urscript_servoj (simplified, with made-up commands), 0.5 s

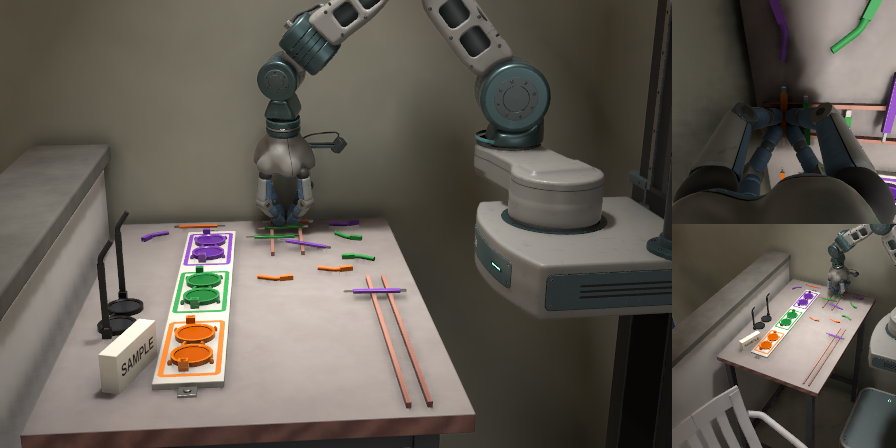R joints 82 -72 30 108 13 41 -59, 451 -290 25, -2 -17 -99, 76 64 -12, 13, tips 0 -16 157, 16 0 158, 0 16 157, -16 0 157. Torso joints 546. Base. Camera 540 1222 494, -11 -94 -31, -99 12 0
servoj([1.4248, -1.2550, 0.5170, 1.8827, 0.2297, 0.7165, -1.0258])
rq_move(234)
set_thumb([0.000, -0.016, 0.157])
set_index([0.016, 0.000, 0.158])
set_middle([0.000, 0.016, 0.157])
set_ring([-0.016, 0.000, 0.157])
set_torso([0.546])
set_base([0.000, 0.000, 0.0000])

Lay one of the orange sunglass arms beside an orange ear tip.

servoj([1.4252, -1.2555, 0.5156, 1.8831, 0.2295, 0.7176, -1.0271])
rq_move(255)
set_thumb([0.000, -0.008, 0.158])
set_middle([0.000, 0.014, 0.157])
set_ring([-0.010, 0.000, 0.158])
